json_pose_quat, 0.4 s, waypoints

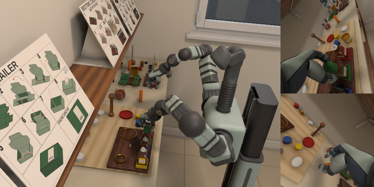R 401 -276 181, 0 1 -100, 99 -13 0, 15, tips 13 20 104, 13 58 105, 5 37 62, -8 34 55. L 391 34 123, 0 0 -100, -72 69 0, 44, tips 12 -11 104, 20 -68 105, 5 -67 105, -8 -34 55. Base. Camera 320 1165 977, 9 -86 -51, -99 -14 6
{"right": {"position": [0.401, -0.276, 0.181], "rotation": [0.002, -0.752, -0.660, -0.001], "gripper": 0.015, "thumb": [0.013, 0.020, 0.104], "index": [0.013, 0.058, 0.105], "middle": [0.005, 0.037, 0.062], "ring": [-0.008, 0.034, 0.055]}, "left": {"position": [0.391, 0.034, 0.123], "rotation": [0.000, -0.391, 0.920, 0.000], "gripper": 0.044, "thumb": [0.012, -0.011, 0.104], "index": [0.020, -0.068, 0.105], "middle": [0.005, -0.067, 0.105], "ring": [-0.008, -0.034, 0.055]}, "base": [0.000, 0.000, 0.000]}

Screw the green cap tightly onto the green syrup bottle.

{"right": {"position": [0.401, -0.277, 0.181], "rotation": [0.003, -0.752, -0.660, -0.002], "thumb": [0.012, 0.020, 0.104], "index": [0.012, 0.058, 0.105]}, "left": {"position": [0.393, 0.033, 0.122], "rotation": [0.000, -0.748, 0.664, 0.001]}, "base": [0.000, 0.000, 0.001]}
